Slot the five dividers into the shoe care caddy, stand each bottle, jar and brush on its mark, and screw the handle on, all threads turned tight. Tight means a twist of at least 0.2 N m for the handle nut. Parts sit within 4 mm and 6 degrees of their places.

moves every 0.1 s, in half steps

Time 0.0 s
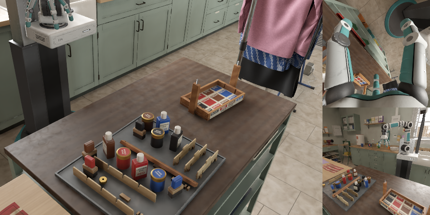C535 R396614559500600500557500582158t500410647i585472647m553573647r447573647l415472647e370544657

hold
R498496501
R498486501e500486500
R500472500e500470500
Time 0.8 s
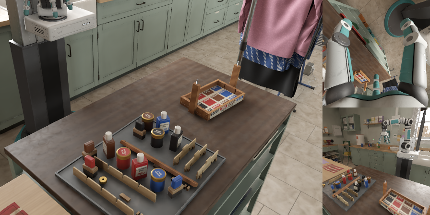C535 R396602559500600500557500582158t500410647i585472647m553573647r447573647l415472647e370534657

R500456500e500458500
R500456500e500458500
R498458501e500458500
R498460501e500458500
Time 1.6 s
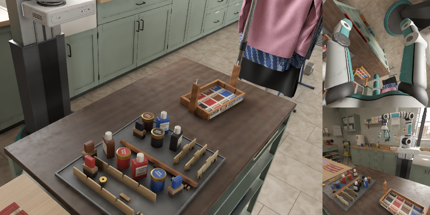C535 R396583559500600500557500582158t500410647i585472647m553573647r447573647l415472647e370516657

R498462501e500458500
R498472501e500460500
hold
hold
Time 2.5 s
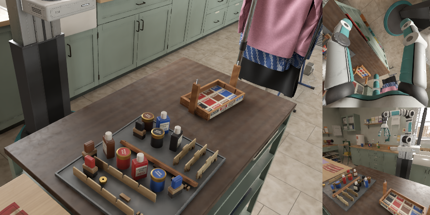C535 R396579559500600500557500582158t500410647i586472647m553573647r447573647l414472647e370508657

Ri512496494l488496494
Ri519494489l481494489
Ri516495490l484495490
Ri513496491l487496491
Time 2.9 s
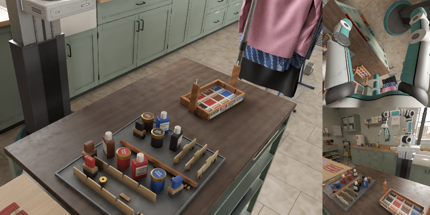C535 R396579559500600500557500582158t500410647i603466637m553573647r447573647l397466637e370508657

Ri510497492l490497492
Ri508497493l492497493
hold
hold
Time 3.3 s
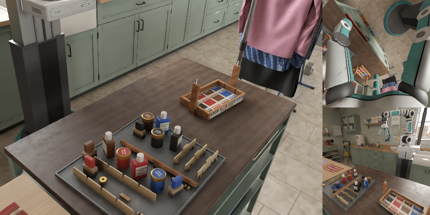C535 R396579559500600500557500582158t500410647i612463629m553573647r447573647l388463629e370508657

Ri501500499l499500499 B504496500
B512489500
B523480500
B532472500
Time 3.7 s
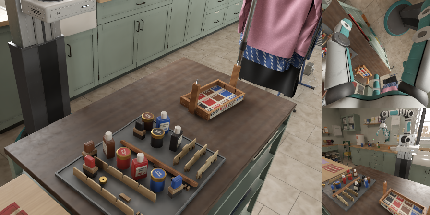C535 R398578551500600500557500582158t500410647i613463629m553573647r447573647l387463629e371508650

B539465501
B543461501
B545459500
B545460500
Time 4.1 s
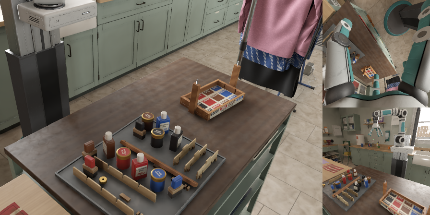C535 R404579525500600500557500582158t500410647i613463629m553573647r447573647l387463629e377508626

B542462501
B537467501
B530473500
B521481500
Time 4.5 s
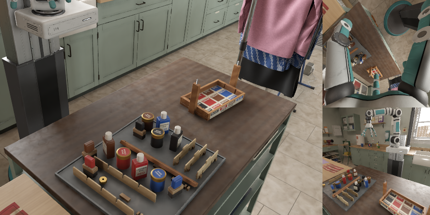C535 R409579505500600500557500582158t500410647i613463629m553573647r447573647l387463629e382508605

B510490500
hold
hold
hold
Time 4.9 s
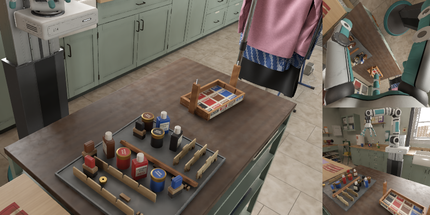C535 R409578504500600500557500582158t500410647i613463629m553573647r447573647l387463629e383508602

hold
hold
hold
hold
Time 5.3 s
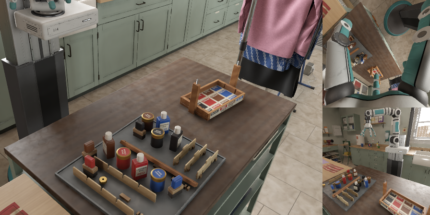C535 R410579504500600500557500582158t500410647i613463629m553573647r447573647l387463629e383508601

R501498502
R509494505500504500500t500504500m498497500r502497500
R520492511500508500500t500507500m496494500r504494500
R547504524500516500500t500510500m494492500r506492500
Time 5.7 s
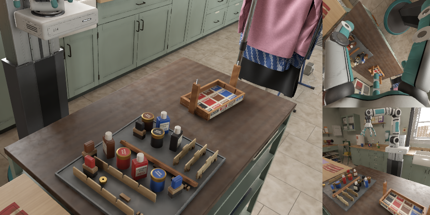C535 R413578505500600500560500580152t500416647i613463629m549568647r451568647l387463629e383508602

R574520539500524500500t500510500m494492500r506492500
R593538549500530500500t500508500m494492500r506492500
R601550552499534498500t500506500m494492500r506492500
R604556553499536498500t500505500m494491500r506491500
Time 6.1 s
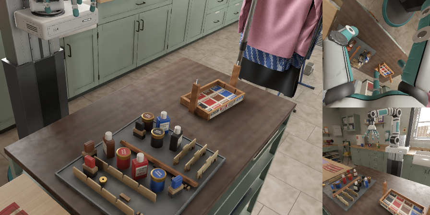C535 R434587516499600500578501563128t500426647i613463629m542558647r458558647l387463629e383508603

R604558553501536497500t500506500m494491500r506491500
R603562551501534497500t500507500m494491500r506491500
R603564551501534497500t500508500m497497500r503497500
R601564552501534497500t500508500m497497500r503497500
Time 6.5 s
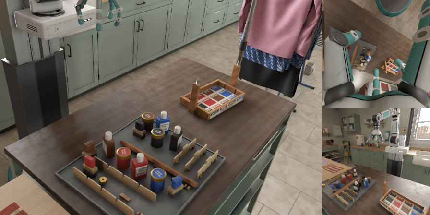C535 R456601528499600500591501541109t500435647i613463629m536550647r464550647l387463629e387509598

R600564550499534498500t500508500m498498500r502498500
R600566550499534498500t500504500i498501502m495493499r505493499l502501502
R600566550501534497500t500497500i500500501m500499500r500499500l500500501
R598568551501534497500t500498500m501500500r499500500
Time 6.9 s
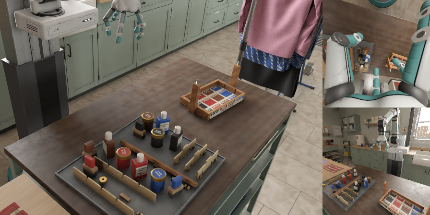C535 R479615539499600500599501516101t500439647i612464629m533546647r467546647l388464629e399511592

R598568549501534497500t500501500m501501500r499501500
R598568549501534497500t500504500m500501500r500501500
R598568549499534498500
R598570549499532498500
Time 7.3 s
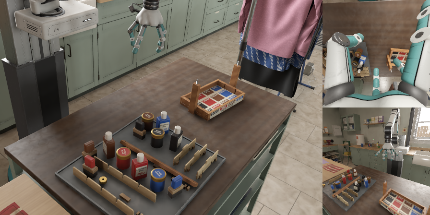C535 R500630551499600500599501490100t500442647i613464629m534547647r466547647l387464629e417517587

R598572549501532497500
R595572548501532497500
R594572546500532496500
R594572546498534496500
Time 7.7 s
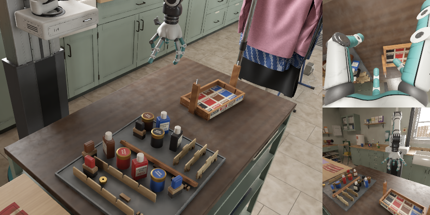C535 R522646562499600500594501466100t500442647i613464629m534547647r466547647l387464629e436529587

R594574546499534498500
R594576546501532497500
R594578546501530497500
R592578545501530497500
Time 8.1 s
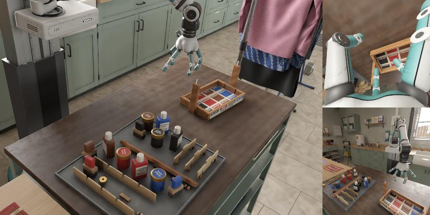C535 R543663573499600500583501444100t500442647i613464629m534547647r466547647l387464629e454547589

R586580543498530496500
R573574535498526496500
R559564528501520497500
R536546515501514497500
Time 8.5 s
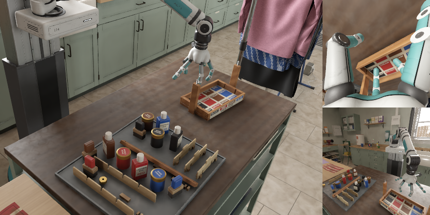C535 R558679581499600500572501430100t500442647i613464629m534547647r466547647l387464629e466570592

R521532509501508497500
R510518503
R502510499
R497504499499500498500
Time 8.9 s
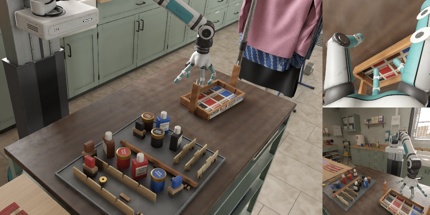C535 R560683581500600500570500429100t500442647i613464629m534547647r466547647l387464629e468577593

R497500499
hold
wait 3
R496496500
R493494499
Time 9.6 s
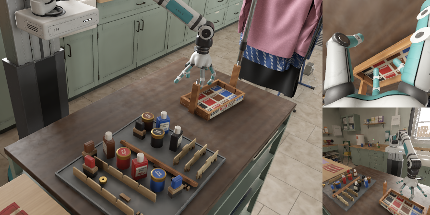C535 R560683581500600500570500428100t500442647i613464629m534547647r466547647l387464629e468577593

hold
hold
hold
R497506499
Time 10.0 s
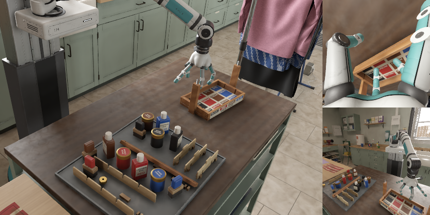C535 R560683581500600500570500428100t500442647i613464629m534547647r466547647l387464629e468576593

R497518497
R496526495
R496528495
R497524497
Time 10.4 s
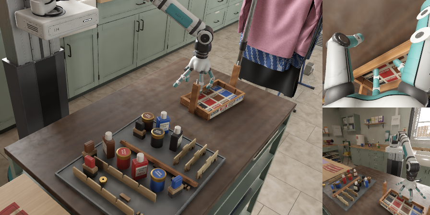C535 R559689580500600500570500428100t500442647i613464629m534547647r466547647l387464629e469580592

R496516500
R491508504
R486500508
R480496515500498500500
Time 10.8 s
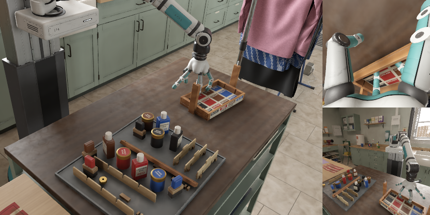C535 R558691581500600500570500429103t500442647i613464629m534550647r466550647l387464629e469580592

R470498521500496500500m500498500
R458496530500494500500m500495500r499496500
R447496539500492500500m500492500r499493500
R438498545500490500500m500491500r499492500
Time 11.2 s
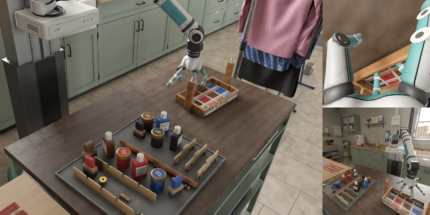C535 R550691588501600500573499432106t500442647i613464629m535552647r465551647l387464629e466570595

R433498547501490502500m500490499r500492499
R429498544501490502500m499490499r501492499
R429498544501488502500m499490499r501492499
R429498542501488502500
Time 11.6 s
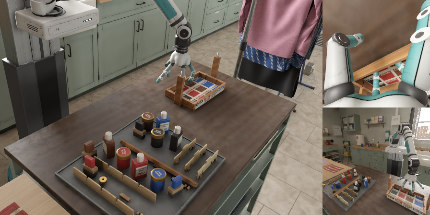C535 R536691597501600500579499438102t500442647i613464629m535549646r465547646l387464629e462558600

R426498541501490502500m499491500r501493500
R426498541501490502500m498491500
R425498539501490502500
R424498537501490502500r501495500
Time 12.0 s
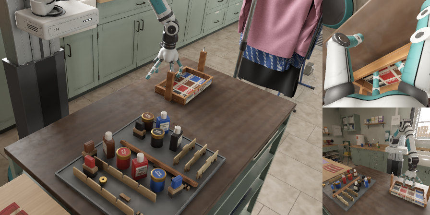C535 R521691605500600500583499444100t500442647i613464629m535547647r465546646l387464629e457549604

R424498535501488502500
R428498531501490502500
R435498526501492502500
R446498522500492500500r502496500
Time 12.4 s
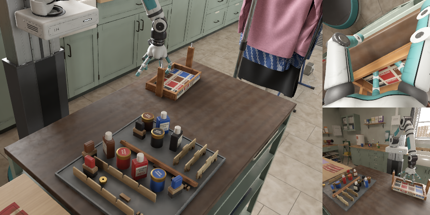C535 R508691610500600500587500450099t500442647i613464629m534546647r465546646l387464629e452543607

R457498517
R468498513501498502500m498494499r502497500
R479498506
R490500502
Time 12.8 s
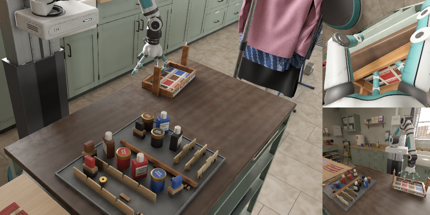C535 R504691613500600500587500452099t500442647i613464629m534546646r466546647l387464629e450540609

R501500497
Rm498495500
R498498496m498497500r501499500
Rm499499500r500502500
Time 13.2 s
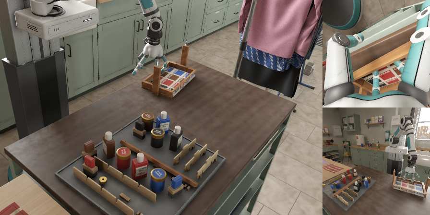C535 R504691612500600500587500452096t500442647i613464629m533543646r467544647l387464629e451541608

Rr499502500
R498494501m499500500r499503500
R498482501m499501500r499502500
R497464499t500501499m498499500r501498500
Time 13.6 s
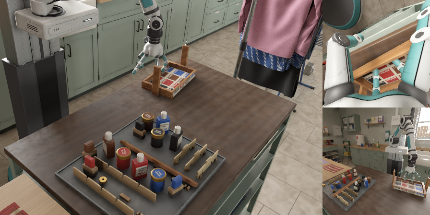C535 R504688612500600500587500452097t500442647i613464629m532544646r466546647l387464629e450540608

R497440497500496500500t500505499m499500500r504495500
R498422490500490500500t500508500r506492500
R501410471500474500500t500510500r507491500
R504406451500452500500t500511500r507491500
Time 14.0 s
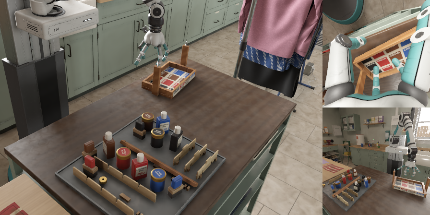C535 R505671608500600500594500465083t500452647i613464629m532544646r473538647l387464629e441531606

R505410433500432500500t500511500r507491500
R506418420500422500500t500511500r507491500
R508428415500416500500t500511500r507490500
R508438415498414501500t500511500r507490500
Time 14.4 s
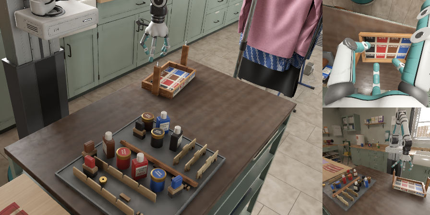C535 R507654590501600501597499524065t500466647i613464629m532544646r481527647l387463629e432524599

R509448416498414501500t500511500r507490500
R509458416498416501500t500505500r503495499
R507470422498422501500t500505500r503496499
R505488433498434501500t500502499m498497500
